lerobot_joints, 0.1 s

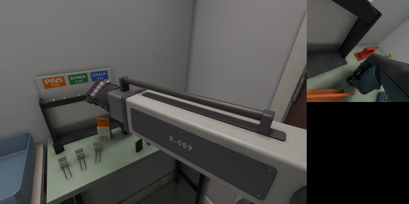R joints -17 89 52 -37 -82 81, 625 67 44, 0 -1 -100, 48 -88 1, 6, tips 16 38 121, 23 60 122, 6 57 123, -8 31 75, -18 31 67. Torso joints 572. Base. Camera 84 252 424, 76 -48 -43, -54 -84 -1
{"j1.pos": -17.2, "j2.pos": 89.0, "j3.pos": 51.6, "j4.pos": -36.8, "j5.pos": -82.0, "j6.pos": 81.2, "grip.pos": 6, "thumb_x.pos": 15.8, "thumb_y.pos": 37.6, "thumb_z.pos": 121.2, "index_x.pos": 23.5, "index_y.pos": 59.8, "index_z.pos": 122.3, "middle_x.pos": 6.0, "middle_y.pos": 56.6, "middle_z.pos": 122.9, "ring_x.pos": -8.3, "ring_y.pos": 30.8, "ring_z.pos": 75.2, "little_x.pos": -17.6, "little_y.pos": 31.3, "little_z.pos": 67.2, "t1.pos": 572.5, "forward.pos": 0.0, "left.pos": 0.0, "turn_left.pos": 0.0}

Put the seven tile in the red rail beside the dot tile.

{"j1.pos": -17.2, "j2.pos": 89.0, "j3.pos": 51.6, "j4.pos": -36.8, "j5.pos": -82.0, "j6.pos": 81.2, "grip.pos": 0, "thumb_x.pos": 16.5, "thumb_y.pos": 50.1, "thumb_z.pos": 116.1, "index_x.pos": 22.5, "index_y.pos": 52.6, "index_z.pos": 120.3, "middle_x.pos": 6.0, "middle_y.pos": 47.8, "middle_z.pos": 119.1, "ring_x.pos": -8.3, "ring_y.pos": 29.7, "ring_z.pos": 71.2, "little_x.pos": -15.5, "little_y.pos": 31.3, "little_z.pos": 63.1, "t1.pos": 572.5, "forward.pos": 0.0, "left.pos": 0.0, "turn_left.pos": 0.0}
